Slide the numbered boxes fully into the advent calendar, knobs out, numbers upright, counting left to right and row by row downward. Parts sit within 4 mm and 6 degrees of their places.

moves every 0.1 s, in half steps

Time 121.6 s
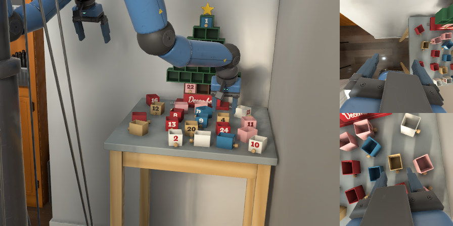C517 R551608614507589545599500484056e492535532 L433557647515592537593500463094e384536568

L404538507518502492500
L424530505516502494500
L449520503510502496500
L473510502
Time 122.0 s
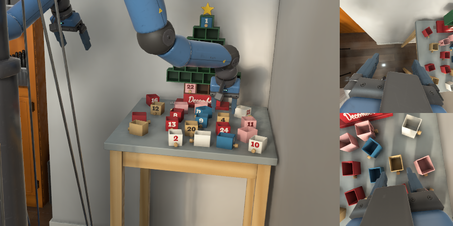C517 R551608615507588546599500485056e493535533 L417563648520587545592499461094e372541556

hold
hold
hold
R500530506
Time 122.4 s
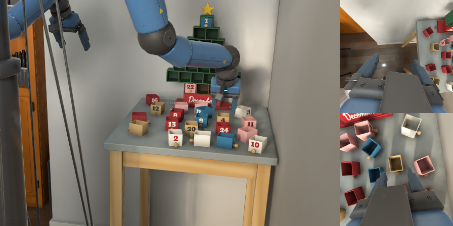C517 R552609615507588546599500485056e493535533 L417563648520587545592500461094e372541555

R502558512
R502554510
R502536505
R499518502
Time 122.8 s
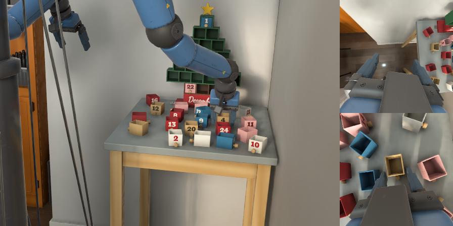C517 R552620617507588546599500485056e498531538 L417563648520587545592500461094e372541555

hold
hold
hold
R500500500500500500478
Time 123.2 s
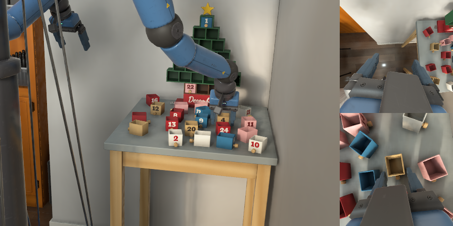C517 R551620617507588546599500485056e498531539 L417563648520587546592500461094e372541555

hold
hold
hold
hold
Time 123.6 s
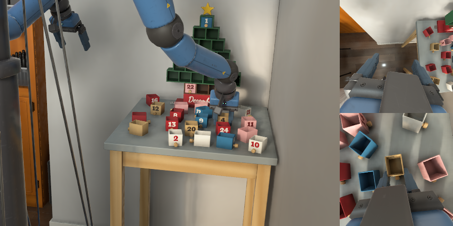C517 R552620617507588546599500485040e498531539 L417563648520587545592500461094e372541555

hold
R500494500
R500466500
R497434503
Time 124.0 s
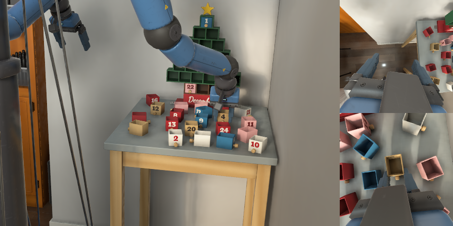C517 R552614617507588546599500485040e496532537 L417563648520587545592500461094e372541555

R484412517
R469402537
R454402557
R445410570
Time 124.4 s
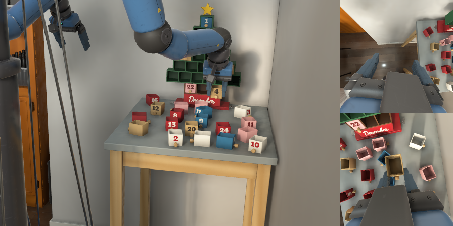C517 R544593626508588546599500484040e491534536 L417563648520587546592500461094e372541555

R443414574
R443412574
R443412574
R443414574
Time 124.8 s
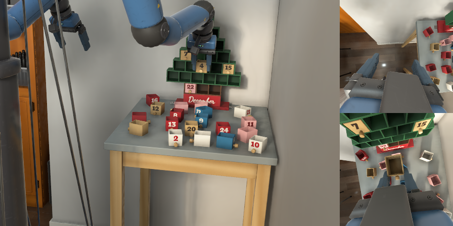C517 R530574643507588546599500484040e488532544 L417563648519587545592500461094e372541555

R448420572
R457430571
R474454561
R490478550
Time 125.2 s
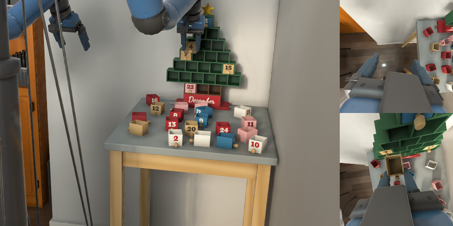C517 R522561657507589546599500485040e488525556 L417563648520587545592500461094e372541555

R499492528
hold
hold
hold
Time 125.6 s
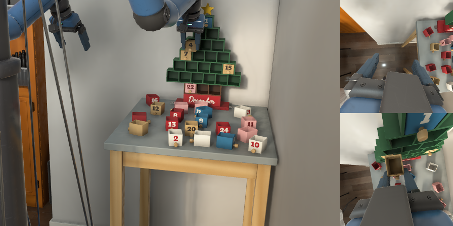C517 R522561659507588546599500485040e488523559 L417563648520587545592500461094e372541555

hold
hold
R504502510
R507502520
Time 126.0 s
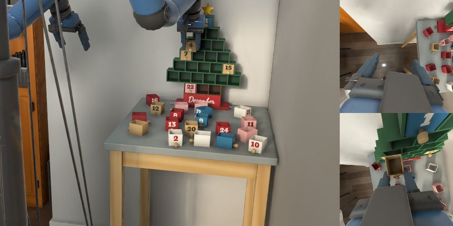C517 R523561661507588546599500485040e489522560 L417563648520587545592500461094e372541555

R505500528
R506498533
R506498537
R506500537
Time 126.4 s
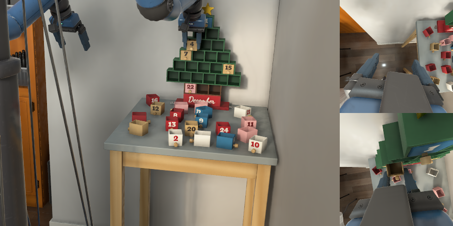C517 R524561668507588546599500485040e491517566 L417563648520587546592500461094e372541555

R503498523
hold
hold
hold
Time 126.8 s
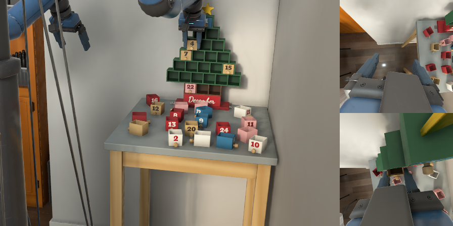C517 R524561670507588546599500485040e491514569 L417563648520587545592500461094e372541555

hold
R500500500500500500516
hold
hold
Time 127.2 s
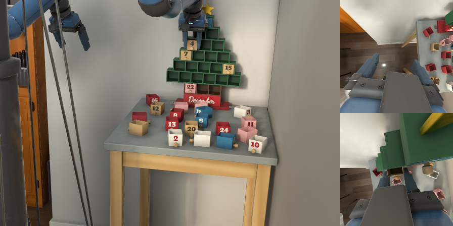C517 R524561670507588546599500485040e491514569 L417563648520587545592500461094e372541555

hold
hold
hold
R500500496
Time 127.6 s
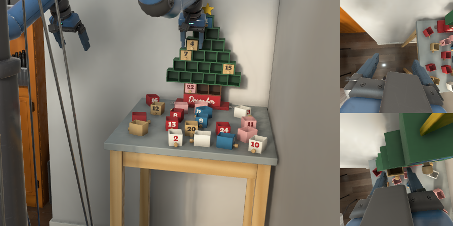C517 R524561670507588546599500485056e491514569 L417563648520587545592500461094e372541555

R495504476
R494508456
R513512453
R533512462
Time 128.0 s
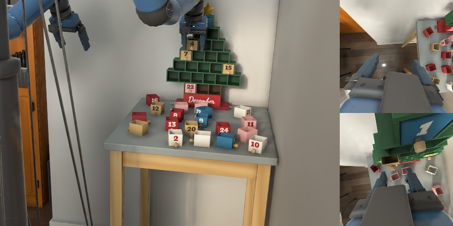C517 R526563662507588546599500485056e490520562 L417563648520587545592500461094e372541555

R536510482
R529506503
R519504521
R510500532
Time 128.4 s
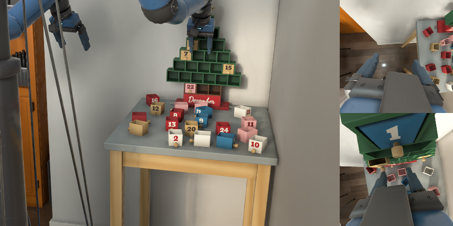C517 R532565664507588546599500485056e494518563 L417563648520587545592500461094e372541555

R504498528
R501498513
R500498504
hold
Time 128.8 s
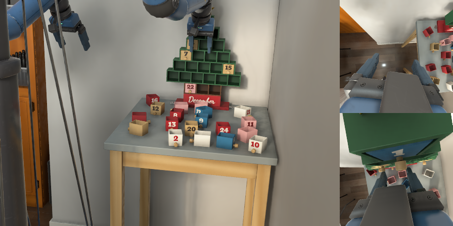C517 R532564666507588546599500485056e495514567 L417563648520587546592500461094e372541555

R501498503501502498500
hold
hold
R490510476
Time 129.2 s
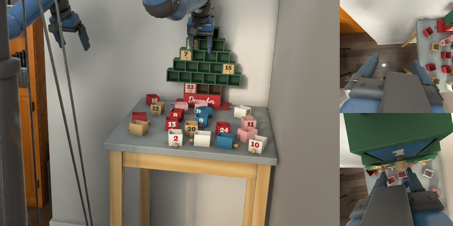C517 R532564666508588546599499484056e494514567 L417563648520587545592500461094e372541555

R480524450502502501500
R468552430502504501500
R460572425500506500500
R454584424500506500500
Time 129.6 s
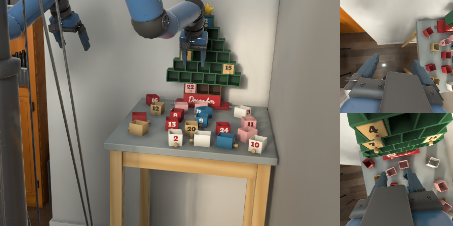C517 R525577651509588546598500481056e488527553 L417563648520587545592500461094e372541555

R453586426500506500500
R456586425500506500500
R455584427500506500500
R458582430500506500500 L500500500
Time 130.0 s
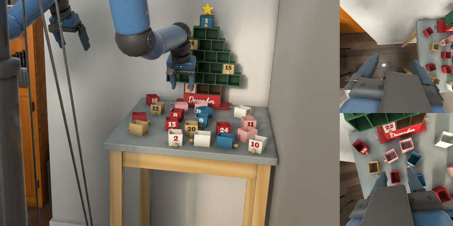C517 R515596634511588546597500476056e479537535 L417563648520587545592500461094e372541555

R462574434500504500500
R471558451500504500500
R480540470
R491522485
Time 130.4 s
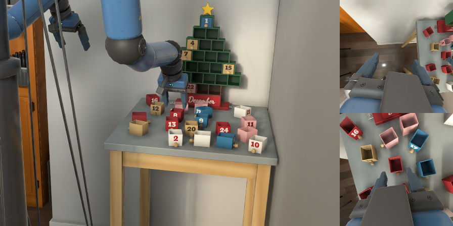C517 R510608624513588546597500474056e474540525 L417563648520587546592500461094e372541555

hold
R500500500
hold
R500504500
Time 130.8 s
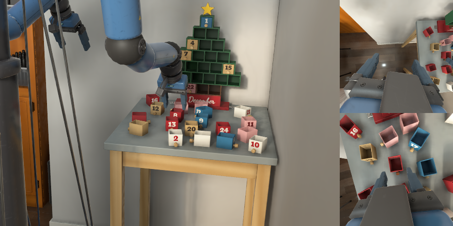C517 R510608624513588546597500474056e474540525 L417563648520587545592500461094e372541555

R502530505
R504554510
R502552510
R501536507
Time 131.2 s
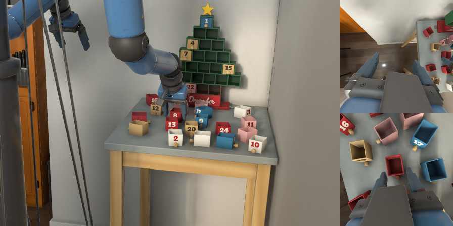C517 R510618626513588545597500474056e476539529 L417563648520587545592500461094e372541555

R501516503
hold
hold
hold
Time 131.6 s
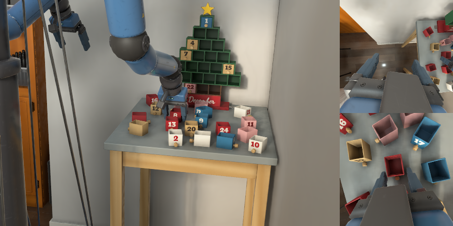C517 R510620626513588546597500474056e476539530 L417563648520587545592500461094e372541555

R500500500
R500500500500502500478
hold
hold
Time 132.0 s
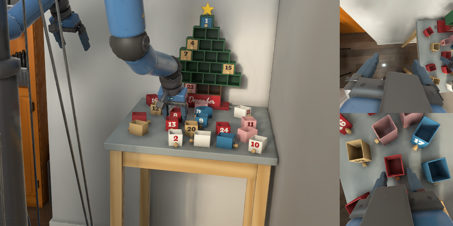C517 R510620627513588545596500473056e476539530 L417563648520587545592500461094e372541555

hold
hold
R500500500
hold
hold
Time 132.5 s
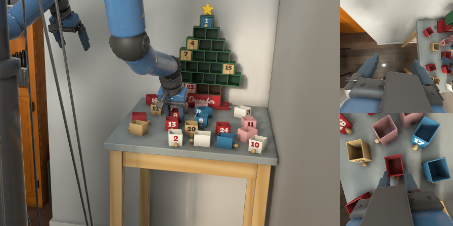C517 R510620626513588545596500473040e476539530 L417563648520587545592500461094e372541555

R500484500
R500454500
R505426509499498502500
R517408522499496502500
